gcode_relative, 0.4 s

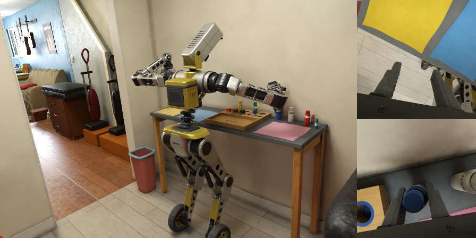R 528 -311 57, 42 0 -91, -1 -100 0, 31. L 259 466 252, 0 0 -100, 25 -97 0, 50. Base. Camera -1152 -1114 598, 65 70 -29, 71 -70 -9

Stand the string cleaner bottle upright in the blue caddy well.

T1 G91 G1 X-6.2 Y19.7 Z44.0 A0.0 B0.0 C0.0 S26.3
